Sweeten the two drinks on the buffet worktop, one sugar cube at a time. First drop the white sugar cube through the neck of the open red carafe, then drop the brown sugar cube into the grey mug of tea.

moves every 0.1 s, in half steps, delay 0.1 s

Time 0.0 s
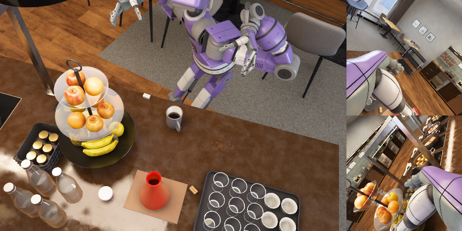C558 R460716501505525403402518500096t515488623i521606624m504606625r487607622e439731598 L562704438423526441438495579096t515512623i521394624m504394625r487393622e632744468

hold
Lm500502500
Li498500500m500519499r500511501
Li496500500m500544485r500542494
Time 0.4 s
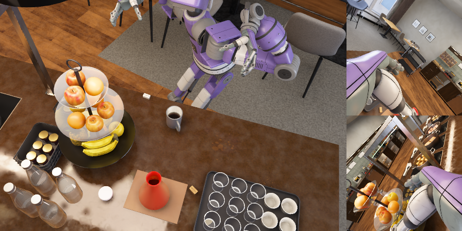C558 R460716501505525403402517500096t515488623i521606624m504606625r487607622e439731598 L562704438423526441438495579096t515512623i521394624m504395625r487393622e632744468

Li495500500m502555462r502563467
Lm502541456r503551448
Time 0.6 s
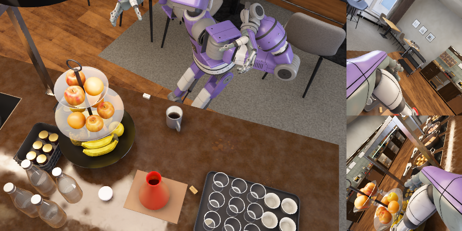C558 R460716501505525403402517500096t515488623i521606624m504606625r487607622e439731598 L562704438423526441438495579086t515512623i518395624m504428617r487423620e632744468

Li498500500m502517469r503523456
hold
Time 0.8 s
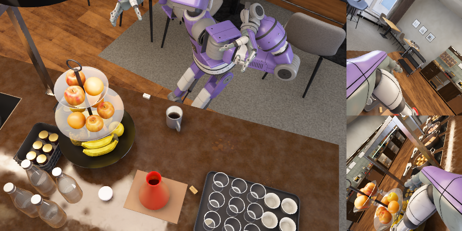C558 R460716501505525403402517500096t515488623i521606624m504606625r487607622e439731598 L562704438423526441438495579072t515512623i516396624m506455585r490460581e632744468

Lm500501494r500500492
Lm500500496
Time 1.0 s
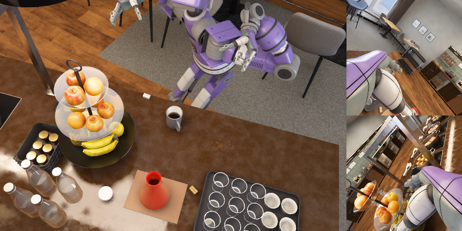C558 R460716501505525403402517500096t515488623i521606624m504606625r487607622e439731598 L562704438423526441438495579072t515512623i516395624m506456578r490460570e632744468

R503492501 L503494501m500500497e505494509
R505472503499500503500e501492489 L506478504499500503500e516480524
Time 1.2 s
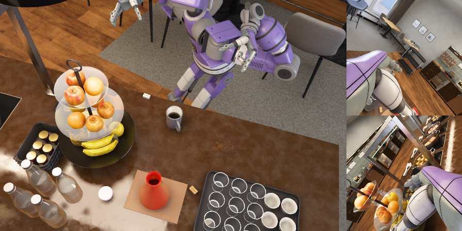C558 R460716501505525403402518500096t515488623i521606624m504606625r487607622e439731598 L562704438423526441438495579072t515512623i515395624m506456575r490460567e632744468

R508452504e506480487 L510456505e531458549
R508442504499500503500e511472490 L525438513496500508500e535454554
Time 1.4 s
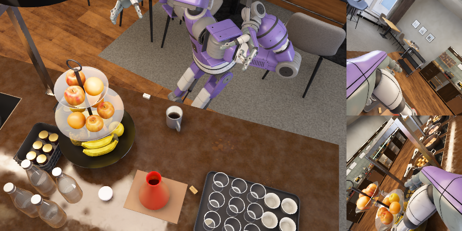C558 R461712501504525403401516500096t515488623i521606624m504606625r487607622e439730597 L563701439423525441438495579072t515512623i515394624m506456575r490460567e633742470

R503444503e516468499 L544430525492500513500e532470540
R500454500e519472506 L554432530490500516500e528484522
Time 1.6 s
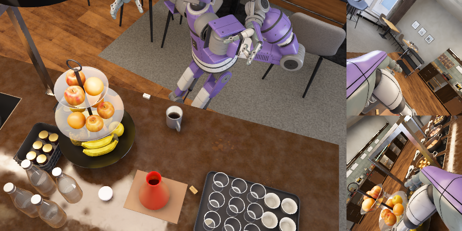C558 R461705502504524403401515500096t515488623i521606624m504606625r487607622e440727596 L566693440422521441438494579072t515512623i515394624m506456575r490460567e637737476

R494472496501500497500e521482512 L546448525492500513500e525486513
R489496493503500495500e516500510 L523474513496500508500e518490504
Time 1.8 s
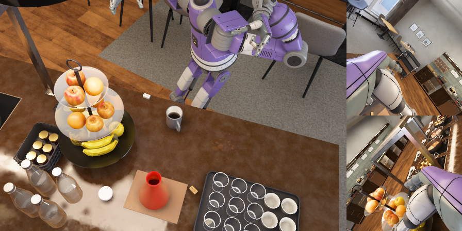C558 R461701502504525403401516499096t515488623i521606624m504606625r487607622e442724596 L572686444421515440439494579072t515512623i515394624m506456575r490460567e640735479

R490508495e505510503
R492512496 L497502499
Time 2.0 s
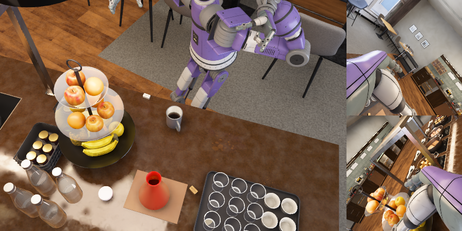C558 R460701501505525403402518499096t515488623i521606624m504606625r487607622e444723597 L574684445421512440439493579072t515512623i515394624m506456575r490460567e642734479

hold
hold
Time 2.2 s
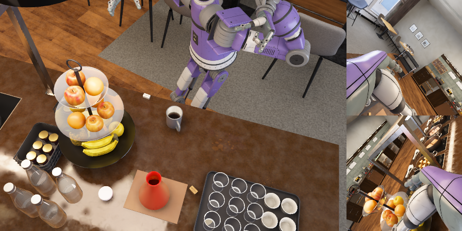C558 R459702501505526403402518500096t515488623i521606624m504606625r487607622e444725597 L573685444421513440439493579072t515512623i515394624m506456575r490460567e642733479

hold
L499500498500502500500
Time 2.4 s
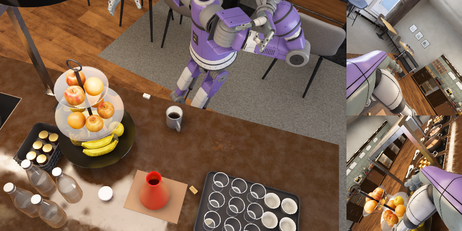C558 R460702501505525403402518500096t515488623i521606624m504606625r487607622e444724597 L574684444421513440439493579072t515512623i515394624m506456575r490460567e642734479

L491502492502504499500
L481506481506506498500
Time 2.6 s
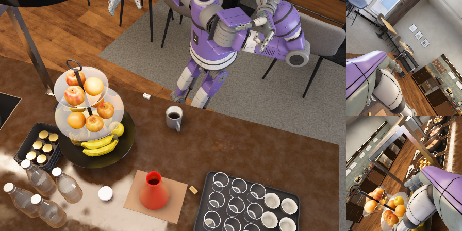C558 R460702501505525403402518500096t515488623i521606624m504606625r487607622e444724597 L573685444421513441440493579072t515512623i515394624m506456575r490460567e642734479

L469512470508508497500e486490465
L453520461511512496500e479490448
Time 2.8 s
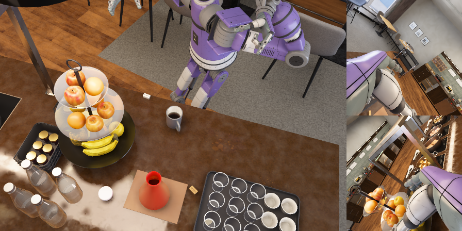C558 R460702501505525403402518500096t515488623i521606624m504606625r487607622e444724597 L571685442419515443441492580072t515512623i515394624m506456575r490460567e642733478

L438526453515514493500e473488437
L424536447518516490500e464486430
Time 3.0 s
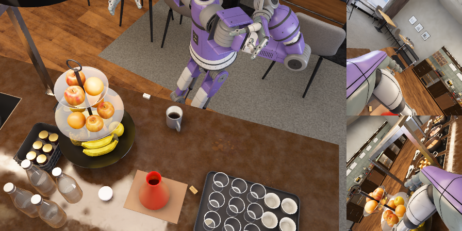C558 R460701501505525403402518500096t515488623i521606624m504606625r487607622e444724597 L565688438417519447445489583072t515512623i515394624m506456575r490460567e640733472

L409546448519518487500e455486422
L393558451518522485500e441488416
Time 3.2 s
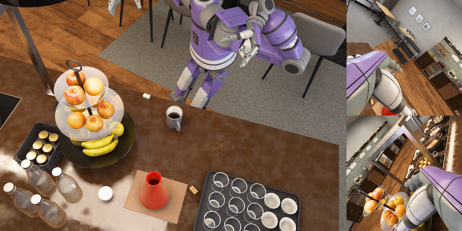C558 R460702501505525403402518500096t515488623i521606624m504606625r487607622e444724597 L557692433415525454450486585072t515512623i515394624m506456575r490460567e636731465

L378570456519524481500e431490411
R500500500 L367584466520524477500e418490411
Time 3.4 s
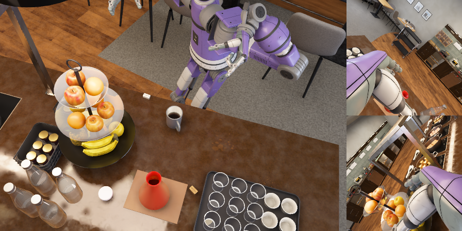C558 R460701501505525403402518500096t515488623i521606624m504606625r487607622e444724597 L545699428413533463456483588072t515512623i515394624m506456575r490460567e630730456

L354602479520526472500e403492412
L352616499517528469500e391496418
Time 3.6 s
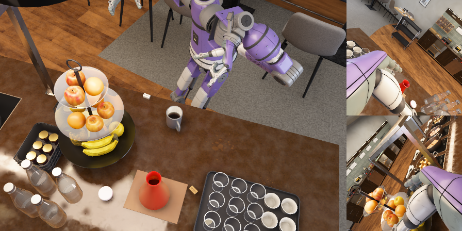C558 R460702501505525403402518500096t515488623i521606624m504606625r487607622e444724597 L531708425414543474462480590072t515512623i515394624m506456575r490460567e622729447

L352626517514528466500
L357638539511530463500
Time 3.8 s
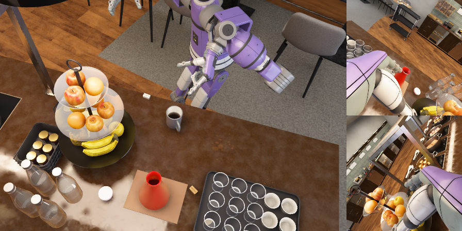C558 R460701501505525403402518500096t515488623i521606624m504606625r487607622e444724597 L516721426417554485469478593072t515512623i515394624m506456575r490460567e612728439

L367648557510532461500e370506446
L382652575506532460500e368510457
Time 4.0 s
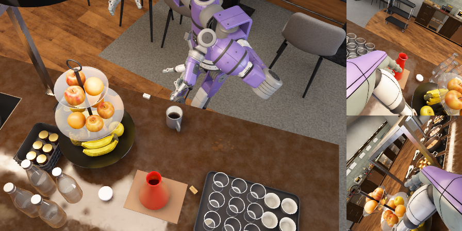C558 R460701501505525403402518500096t515488623i521606624m504606625r487607622e444724597 L502736431425565496476478595072t515512623i515394624m506456575r490460567e598729432

L402650587500534462500e367514473
L425652597496534463500e370524484
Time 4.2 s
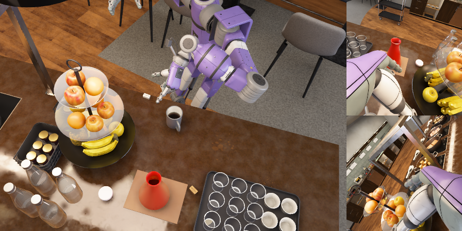C558 R460701501505525403402518500096t515488623i521606624m504606625r487607622e444724597 L491752440435576505484480597072t515512623i515394624m506456575r490460567e585729427

L445644600493534466500e378524494
L462636601491536467500e382524506
